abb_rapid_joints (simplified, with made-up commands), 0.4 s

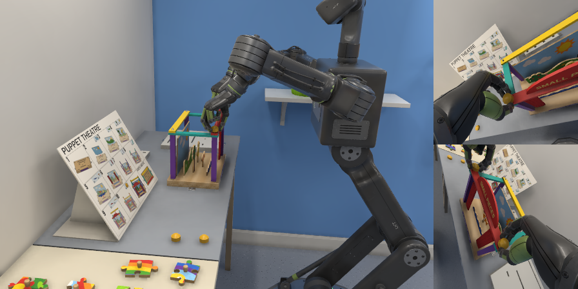R joints 109 75 -105 117 97 -54 -1, 440 -261 1027, 0 0 -100, 74 67 0, 19, tips 14 30 124, 24 64 125, 6 64 124, -9 40 58, -21 41 52. L joints 114 16 -107 115 70 -83 112, 441 10 1027, 1 -1 -100, -98 -18 -1, 19, tips 16 -30 124, 23 -64 125, 6 -64 125, -10 -40 60, -21 -40 55. Torso joints 429. Base. Camera 303 1310 1413, 10 -94 -32, -99 -11 2
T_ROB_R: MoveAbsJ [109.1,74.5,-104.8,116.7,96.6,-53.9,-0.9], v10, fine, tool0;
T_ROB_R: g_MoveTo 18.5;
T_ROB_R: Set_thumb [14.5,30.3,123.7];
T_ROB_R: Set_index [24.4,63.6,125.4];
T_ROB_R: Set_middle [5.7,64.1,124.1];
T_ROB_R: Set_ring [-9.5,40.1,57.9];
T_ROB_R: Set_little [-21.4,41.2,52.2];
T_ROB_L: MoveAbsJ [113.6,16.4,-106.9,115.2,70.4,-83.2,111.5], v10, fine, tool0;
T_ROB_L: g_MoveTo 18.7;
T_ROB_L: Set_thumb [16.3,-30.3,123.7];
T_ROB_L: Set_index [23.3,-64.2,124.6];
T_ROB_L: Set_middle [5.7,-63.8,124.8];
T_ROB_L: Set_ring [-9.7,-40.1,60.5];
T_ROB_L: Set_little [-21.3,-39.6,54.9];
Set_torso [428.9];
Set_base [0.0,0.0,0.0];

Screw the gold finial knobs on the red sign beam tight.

T_ROB_R: MoveAbsJ [110.5,71.0,-105.9,128.2,66.2,-67.4,59.5], v150, fine, tool0;
T_ROB_R: g_MoveTo 3.7;
T_ROB_R: Set_thumb [17.8,44.8,119.6];
T_ROB_R: Set_index [22.4,53.5,122.4];
T_ROB_R: Set_middle [5.5,58.9,122.3];
T_ROB_R: Set_ring [-10.4,41.6,56.4];
T_ROB_R: Set_little [-21.4,42.3,50.7];
T_ROB_L: MoveAbsJ [112.0,29.2,-107.6,118.8,67.6,-58.4,71.7], v150, fine, tool0;
T_ROB_L: g_MoveTo 3.7;
T_ROB_L: Set_thumb [16.2,-43.8,119.3];
T_ROB_L: Set_index [22.4,-57.0,122.7];
T_ROB_L: Set_middle [5.7,-55.5,121.7];
T_ROB_L: Set_ring [-9.7,-41.1,56.7];
T_ROB_L: Set_little [-21.1,-40.8,52.2];
Set_torso [430.6];
Set_base [0.0,0.1,0.0];
